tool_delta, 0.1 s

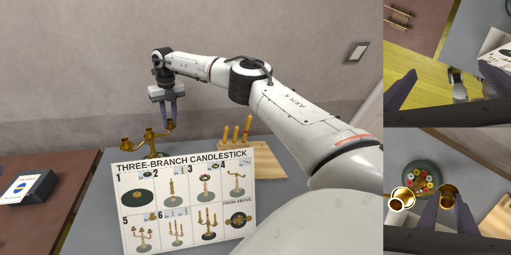R -92 388 550, 0 100 -1, 89 0 45, 29. L -380 211 125, 0 100 0, 79 0 61, 128. Base. Head -38 37. Camera 595, 0 60 80, 100 0 0

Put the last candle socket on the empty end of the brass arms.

R500500503499501554490 L500500500 B500500500 E501500
